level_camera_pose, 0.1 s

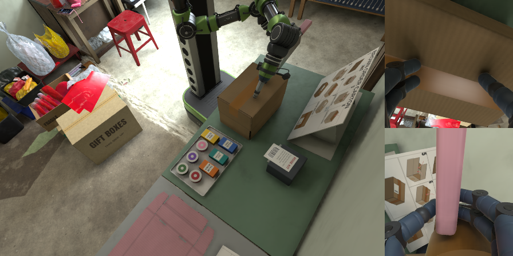R 359 767 927, 74 4 -67, 1 -100 -6, 16, tips 0 -18 145, 12 17 146, -12 13 145. L 159 795 683, -18 98 13, -48 3 -88, 71, tips 0 45 145, 12 -42 146, -12 -43 147. Base. Camera 1007, -14 84 53, 99 16 0
R590692482574504433501400494016t500500500i500500500m500500500 L540699421482598513452503412071t500500500i500500500m500500500 B500500500

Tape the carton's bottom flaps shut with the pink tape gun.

R589693481574504433503400497000t500532482i500474488m500478490 L540701421482597514452504412078t500504500i500496501
